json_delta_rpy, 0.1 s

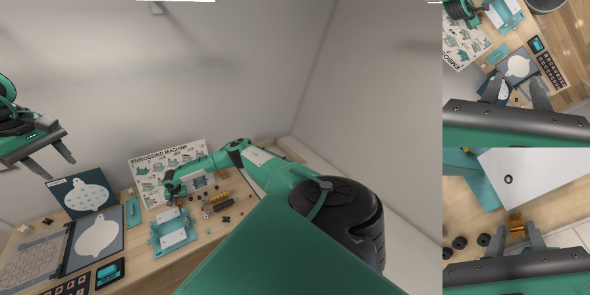R 616 -204 24, -1 0 -100, 55 84 0, 37. L 605 61 534, 0 0 -100, -44 90 0, 47. Base. Camera 119 -59 841, 54 -52 -66, -69 -73 0

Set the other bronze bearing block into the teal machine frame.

{"right": {"position": {"x": -0.3, "y": -0.3, "z": -0.4}, "grip": 0.00}}
